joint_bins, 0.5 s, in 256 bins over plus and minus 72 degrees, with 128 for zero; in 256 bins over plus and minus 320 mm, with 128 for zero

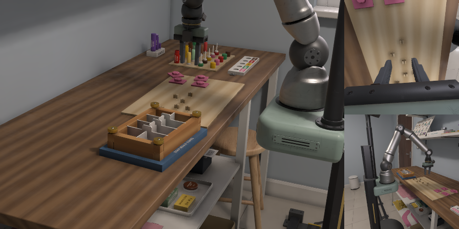R joints -21 23 -42 118 22 47 56, 459 -105 146, 0 1 -100, -100 -1 0, 42. Torso joints 503. Base. Camera -174 1616 639, 35 -87 -36, -92 -39 4

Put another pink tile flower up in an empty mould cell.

163 144 134 110 136 132 95 98 128 128 128 128
